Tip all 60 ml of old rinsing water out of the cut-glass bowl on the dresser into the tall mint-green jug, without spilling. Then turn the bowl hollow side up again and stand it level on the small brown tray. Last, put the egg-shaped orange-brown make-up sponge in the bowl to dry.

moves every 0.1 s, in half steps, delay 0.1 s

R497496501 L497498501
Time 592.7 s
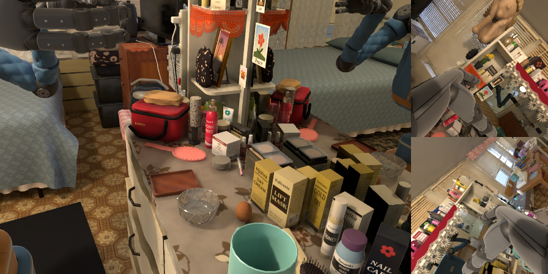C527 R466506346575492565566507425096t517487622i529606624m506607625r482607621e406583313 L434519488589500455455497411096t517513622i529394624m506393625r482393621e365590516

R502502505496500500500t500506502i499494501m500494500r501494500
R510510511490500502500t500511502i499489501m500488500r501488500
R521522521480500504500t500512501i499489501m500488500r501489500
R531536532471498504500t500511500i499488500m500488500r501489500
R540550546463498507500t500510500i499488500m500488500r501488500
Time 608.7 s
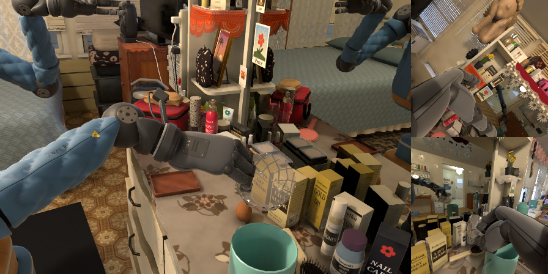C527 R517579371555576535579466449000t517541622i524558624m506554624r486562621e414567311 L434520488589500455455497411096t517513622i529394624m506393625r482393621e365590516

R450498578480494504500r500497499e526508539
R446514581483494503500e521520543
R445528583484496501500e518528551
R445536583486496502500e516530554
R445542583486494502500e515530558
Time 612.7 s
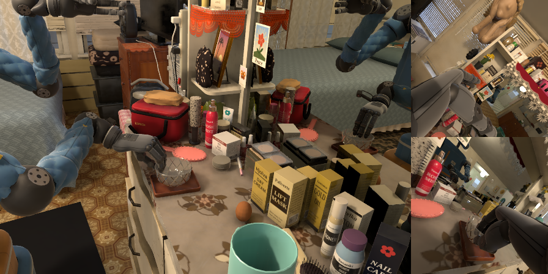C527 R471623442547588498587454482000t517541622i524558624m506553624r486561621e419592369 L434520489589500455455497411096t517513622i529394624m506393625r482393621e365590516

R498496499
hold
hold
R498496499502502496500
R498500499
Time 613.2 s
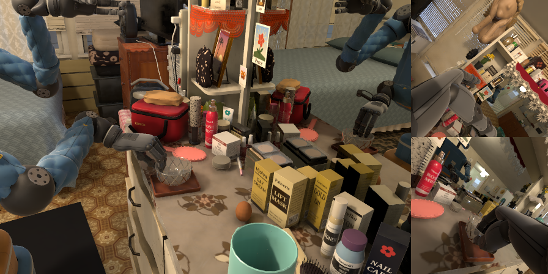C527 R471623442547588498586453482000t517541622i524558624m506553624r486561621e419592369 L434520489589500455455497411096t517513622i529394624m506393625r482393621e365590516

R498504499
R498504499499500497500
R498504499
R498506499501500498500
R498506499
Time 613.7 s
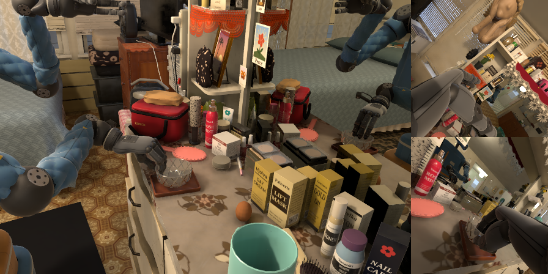C527 R471626442549587498586452481000t517541622i524558624m506553624r486561621e418593369 L434520489589500455455497411096t517513622i529394624m506393625r482393621e365590516

R498506499501500498500
R498504499
R498496499
hold
hold
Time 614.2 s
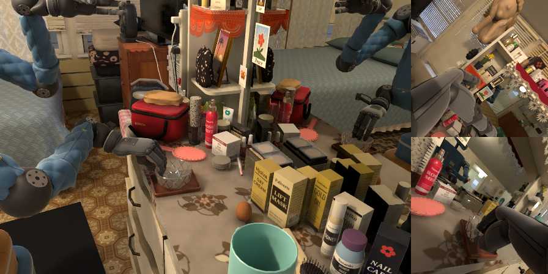C527 R471627442549587499585452481000t517541622i524558624m506553624r486561621e417593369 L434520489589500455455497411096t517513622i529394624m506393625r482393621e365590516

hold
hold
hold
Rt504525488i499483493m500493496r500497499
Rt501512495i499492497m500497498r500498499
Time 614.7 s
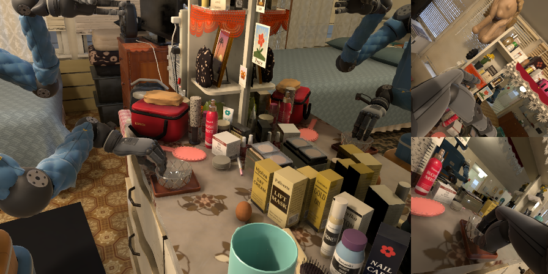C527 R471627442549587499586452481000t517541622i524558624m506553624r486561621e417593369 L434520489589500455455497411096t517513622i529394624m506393625r482393621e365590516

Rt500499500i500501500m500501500r500501500
hold
Rt500499500i500501500m500501500r500502500
R496498498t500498500i500501500m500502500r500502500
Rt500497500i500503500m500504500r500504500
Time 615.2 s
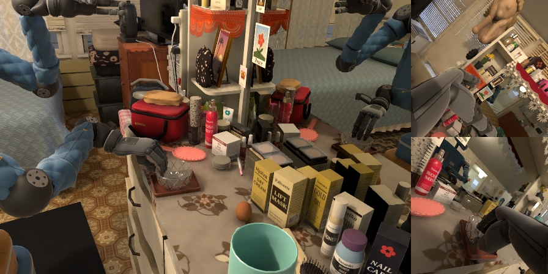C527 R471626442549587499585452481003t517538623i525561625m506555624r486563621e417593369 L434520489589500455455497411096t517513622i529394624m506393625r482393621e365590516

Rt500489500i501509499m500511500r499508500
R498498499t500490501i501509500r500505500
Ri500505501r500501500
Ri500499501r500498500
R498492499i500497500r500497500
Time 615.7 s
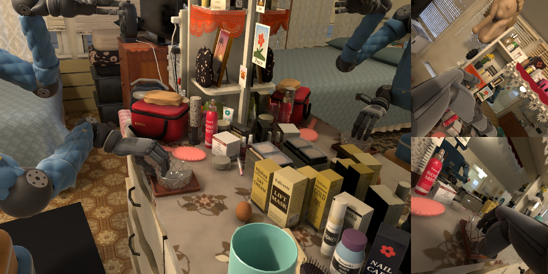C527 R471627442549587499585451481024t517527624i526569625m506567624r485568621e417593369 L434520489589500455455497411096t517513622i529394624m506393625r482393621e365590516

R496486498
R496474500r500499500
R494464499i500499500
R494460499
R494460499
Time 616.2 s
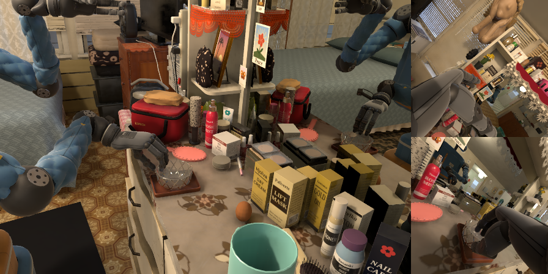C527 R470621443549587499585452481023t517527624i525567625m506567624r486567621e418592369 L434520489589500455455497411096t517513622i529394624m506393625r482393621e365590516

R494466499
R494476499
R496486498
hold
hold
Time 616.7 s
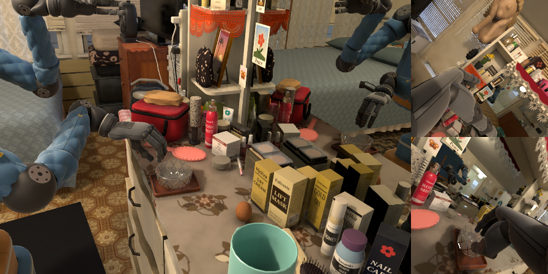C527 R469614443549587499585452481023t517527624i525566625m506567624r486567621e420591369 L434520489589500455455497411096t517513622i529394624m506393625r482393621e365590516

hold
Rt500498501i500503501m500501501
Rt500488502i501515502m500508502r501494497
Rt500474502i502526502m500522503r501481482
Rt500468498i503529499m500532501r502474463
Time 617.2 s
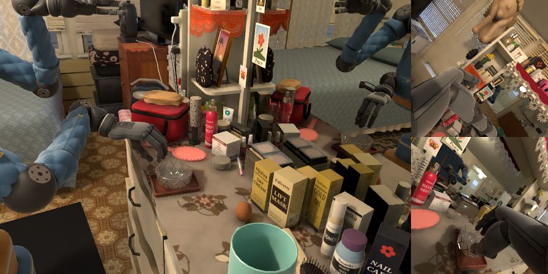C527 R469615443549587499585451481039t517519625i526577627m506572626r486562618e420591369 L434520489589500455455497411096t517513622i529394624m506393625r482393621e365590516

Rt500473495i502523496m500529498r501482457
Rt500485496i501514496m500518497r500494471
Rr500500484
Rr500501493
hold
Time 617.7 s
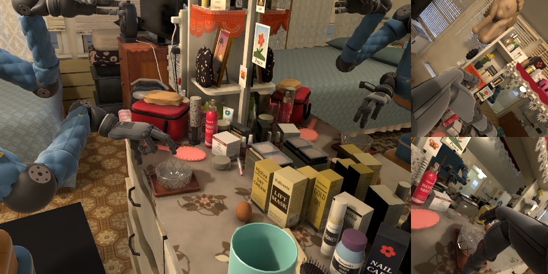C527 R469615443549587499585451481096t517487622i529606623m506606624r487540568e420591369 L434520489589500455455497411096t517513622i529394624m506393625r482393621e365590516

R498496499t500503501i499492502m500497500
R502486496502500501500t500509502i499487502m500491500
R509476491506500501500t500512502i499485501m500488500e511488490
R518468482508498502500t500511501i499489500m500488500
R528462473510498502500t500511500i499490500m500488500
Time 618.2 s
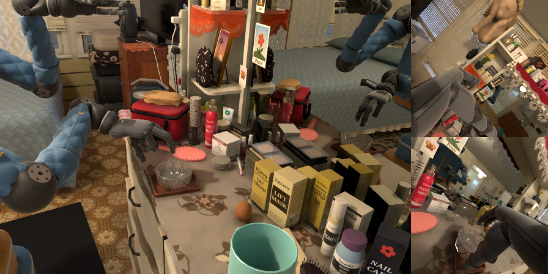C527 R471612441549587501586453480080t517497624i528591625m506596624r487540567e421590368 L434520489589500455455497411096t517513622i529394624m506393625r482393621e365590516

R540462462513498502500t500509500i500496500m500488500
R552468452517498501500t500509500i500496500m500495500
R563478441519498502500t500503500i500497500m500496500e508482431
R568488437519498502500t500502500e505480429
R571494434517498501500t500502500e501484432
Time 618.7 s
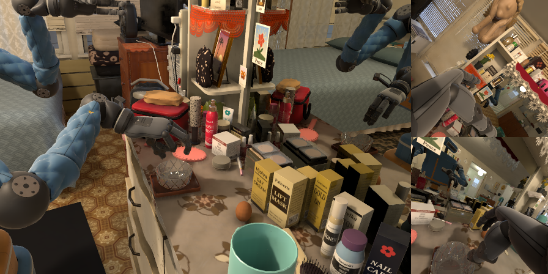C527 R485604429547587515587458475058t517509624i527583625m506584625r487540567e424585354 L434519488589500455455497411096t517513622i529394624m506393625r482393621e365590516

R573498435517496501500i500499500m500498500e497486437
R573498435517496501500t500510499i500494499m500494499r500500497e496484443
R572496432520498500500t500499500i500500499m500499500r500500499e495482449
R571498434520498500500t500499500i500502500m500502500r500500501e496482458
R570500436517498501500e498482468
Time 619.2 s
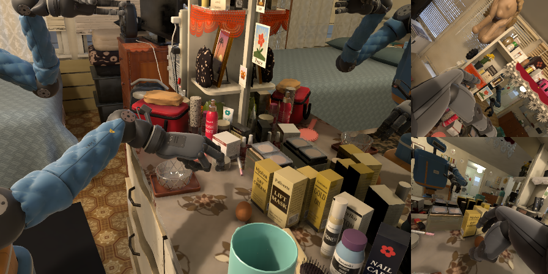C527 R507604410544584533589465470052t517512624i527581624m506581624r487540566e423580334 L434519488589500455455497411096t517513622i529394624m506393625r482393621e365590516

R562506443514498502500r500500501
R552512452513498502500
R537516464511500501500
R525518476507500499500
R512516488
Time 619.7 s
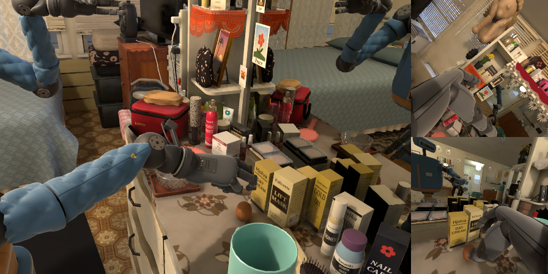C527 R521608398542580542590469468054t517512624i527582625m506582624r487540567e422578330 L434520488589501455455497411096t517513622i529394624m506393625r482393621e365590516

R504514497
hold
R497500501
hold
hold
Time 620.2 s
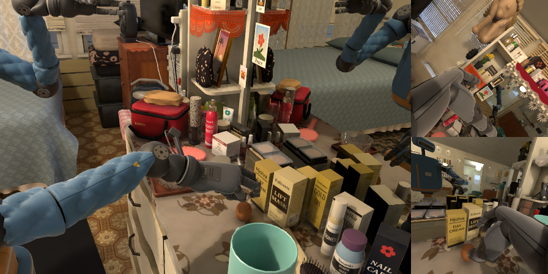C527 R522610398543580542590469468054t517512624i527582625m506582624r487540567e421579331 L434520488589500455455497411096t517513622i529394624m506393625r482393621e365590516

hold
hold
R496496503
hold
hold
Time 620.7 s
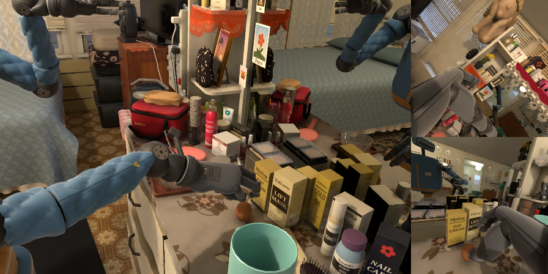C527 R522610398543580542590469468054t517512624i527582625m506582624r487540567e421579331 L434520488589500455455497411096t517513622i529394624m506393625r482393621e365590516

hold
R499504502
R504516506
R508530511
R511540514
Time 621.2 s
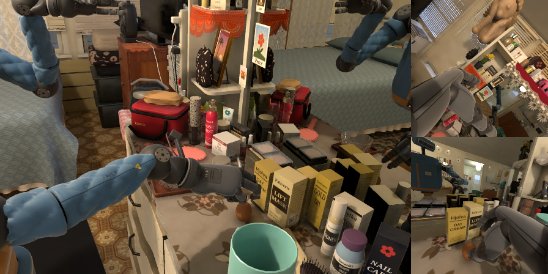C527 R523613399543580542590469468054t517512624i527582625m506582624r487540567e422580332 L434520488589500455455497411096t517513622i529394624m506393625r482393621e365590516

R511542514502500501500
R511536514e506508534
R508530511e506506529
R507522508
R503514508
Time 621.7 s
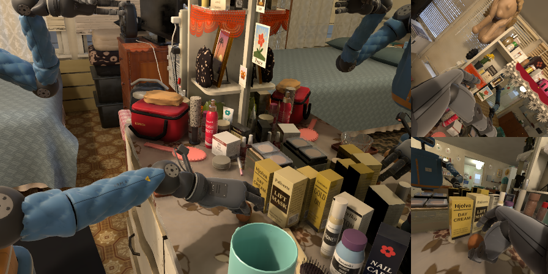C527 R526624402542580543590470468054t517512624i527582625m506582624r487540567e422583340 L434520488589501455455497411096t517513622i529394624m506393625r482393621e365590516

R500506504
R499502502
hold
hold
hold
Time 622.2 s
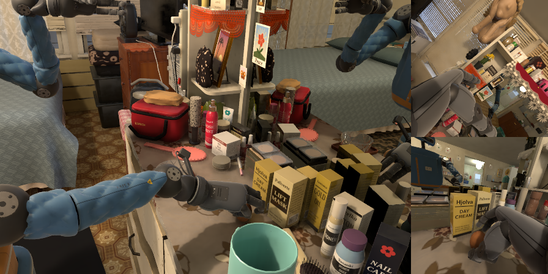C527 R527626403542580543590470468054t517512624i527582625m506582624r487540567e422584343 L434520488589500455455497411096t517513622i529394624m506393625r482393621e365590516

hold
hold
hold
hold
R498496499t500505500i499494500m500495500
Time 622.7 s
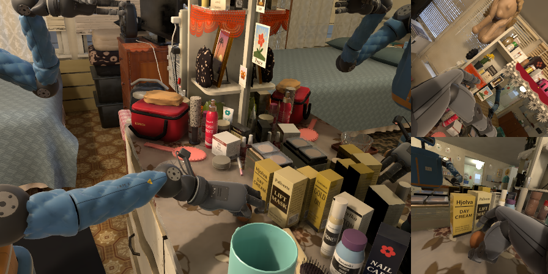C527 R527626403542580543590470468054t517512624i527582625m506582624r487540567e422584343 L434520488589500455455497411096t517513622i529394624m506393625r482393621e365590516

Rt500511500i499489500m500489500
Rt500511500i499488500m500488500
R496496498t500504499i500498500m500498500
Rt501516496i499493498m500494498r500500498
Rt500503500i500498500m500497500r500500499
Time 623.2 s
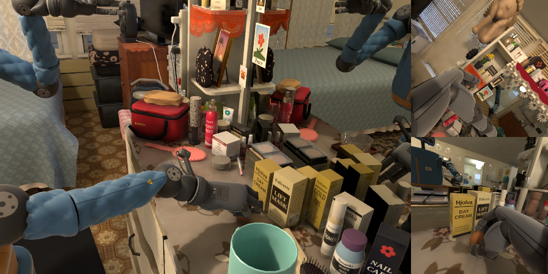C527 R527626403542580543590470468034t517522623i526572625m506573624r487540567e422584343 L434520488589500455455497411096t517513622i529394624m506393625r482393621e365590516

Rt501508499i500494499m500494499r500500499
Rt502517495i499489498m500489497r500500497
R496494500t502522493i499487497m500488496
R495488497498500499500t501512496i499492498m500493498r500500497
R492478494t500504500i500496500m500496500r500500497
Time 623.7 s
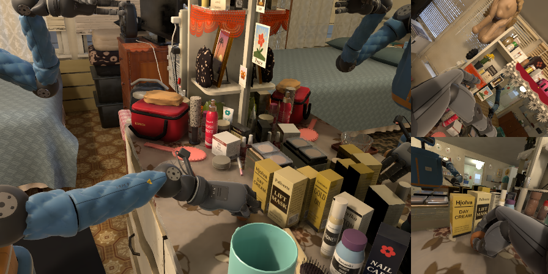C527 R527625402543580543590469468010t518536621i525562623m506563623r487540563e422584342 L434520488589500455455497411096t517513622i529394624m506393625r482393621e365590516

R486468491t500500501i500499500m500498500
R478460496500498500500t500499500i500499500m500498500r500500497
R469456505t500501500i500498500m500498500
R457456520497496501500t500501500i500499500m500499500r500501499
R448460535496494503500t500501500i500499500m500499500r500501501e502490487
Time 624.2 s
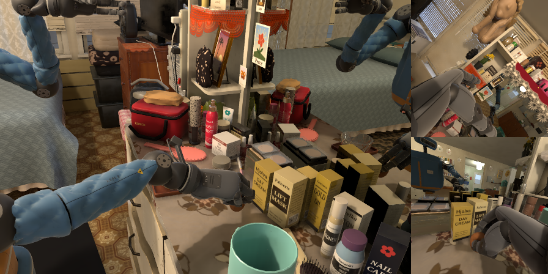C527 R521617403542580543590469469017t517530623i525562624m506564624r487540559e421582336 L434519488589500455455497411096t517513622i529394624m506393625r482393621e365590516

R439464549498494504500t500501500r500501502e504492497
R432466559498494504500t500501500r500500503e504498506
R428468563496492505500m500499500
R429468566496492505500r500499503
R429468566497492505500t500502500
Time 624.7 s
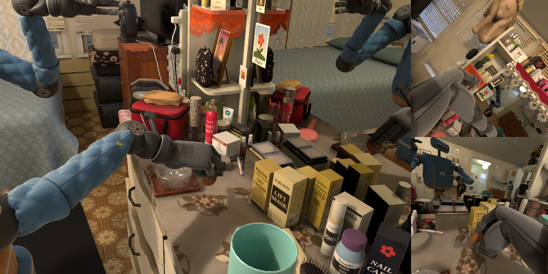C527 R504608417537583543593471476020t517527624i525563624m506565625r487541562e422581335 L434520488589500455455497411096t517513622i529394624m506393625r482393621e365590516

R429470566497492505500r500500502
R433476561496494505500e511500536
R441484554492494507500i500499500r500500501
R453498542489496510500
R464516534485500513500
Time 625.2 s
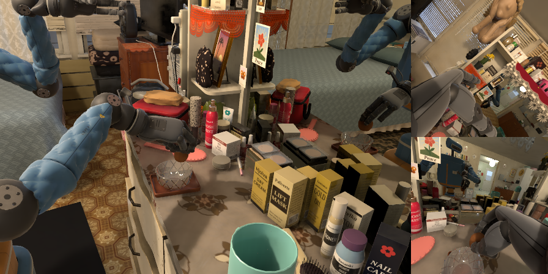C527 R486602434529587540596476483021t516526624i525563624m506565625r487541565e424582344 L434520488589500455455497411096t517513622i529394624m506393625r482393621e365590516

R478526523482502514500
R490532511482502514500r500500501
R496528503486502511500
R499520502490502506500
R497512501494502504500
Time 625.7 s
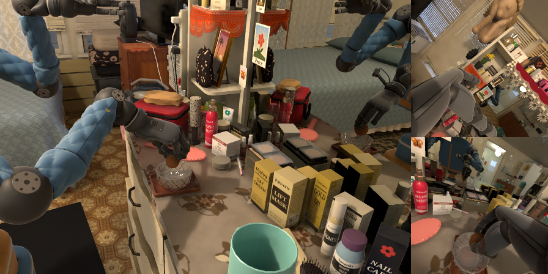C527 R482611438519595526598485484022t516526624i525563625m506565625r487540566e425583355 L434520488589500455455497411096t517513622i529394624m506393625r482393621e365590516

R498504499
hold
hold
R498506499
R498516499
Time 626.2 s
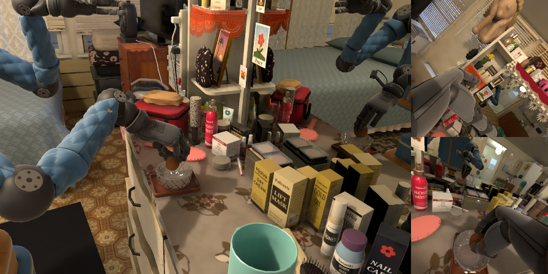C527 R482612438518595525598486483022t516526624i525563625m506565625r487540566e425583355 L434520488589500455455497411096t517513622i529394624m506393625r482393621e365590516

R501528498
R501534498
R498534499e496506500
R498530499
R501518498
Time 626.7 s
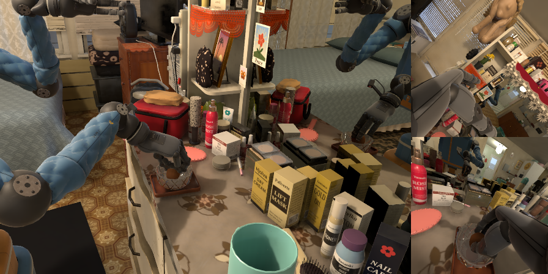C527 R482621438518595525598486483022t516526624i525563625m506565625r487540566e424586355 L434520488589500455455497411096t517513622i529394624m506393625r482393621e365590516

R498512499
hold
hold
hold
Rt500502499i500501500m500499500
